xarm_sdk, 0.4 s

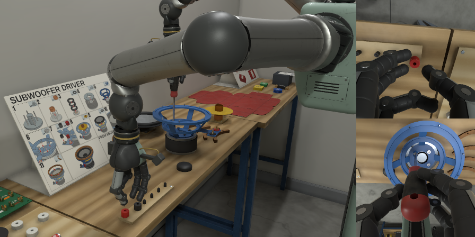R 547 28 1122, -8 -2 -100, 10 -100 1, 26, tips 0 -23 145, 23 11 148, 0 21 146, -23 10 148. L 431 466 921, -1 0 -100, 1 100 0, 18, tips 0 18 145, 23 -15 147, 0 -17 146, -23 20 108. Base. Camera -15 1076 1380, 43 -84 -32, -88 -47 3
right.set_servo_cartesian([546.9, 27.6, 1122.2, 179.2, 4.6, 5.5])
right.set_gripper_position(177)
right.move_thumb(0.0, -22.9, 144.7)
right.move_index(23.0, 11.1, 147.8)
right.move_middle(0.0, 21.2, 145.7)
right.move_ring(-23.0, 9.6, 147.6)
left.set_servo_cartesian([430.8, 465.8, 921.4, 179.8, -0.7, 179.3])
left.set_gripper_position(120)
left.move_thumb(0.0, 18.0, 145.2)
left.move_index(23.0, -14.8, 146.6)
left.move_middle(0.0, -17.4, 146.4)
left.move_ring(-23.0, 20.5, 108.2)
base.move(0.0, 0.0, 0.0)

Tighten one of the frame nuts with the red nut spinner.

right.set_servo_cartesian([543.6, 26.9, 1122.9, 179.3, 4.7, 57.6])
right.set_gripper_position(77)
right.move_thumb(0.0, -10.5, 140.7)
right.move_index(23.0, 10.8, 147.6)
right.move_middle(0.0, 2.0, 138.4)
right.move_ring(-23.0, 9.3, 147.5)
left.set_servo_cartesian([431.4, 465.2, 921.9, 179.8, -0.7, 179.3])
left.set_gripper_position(119)
left.move_thumb(0.0, 18.1, 145.1)
left.move_index(23.0, -14.5, 146.5)
left.move_middle(0.0, -17.5, 146.3)
left.move_ring(-23.0, 20.3, 107.9)
base.move(0.1, -0.1, 0.0)
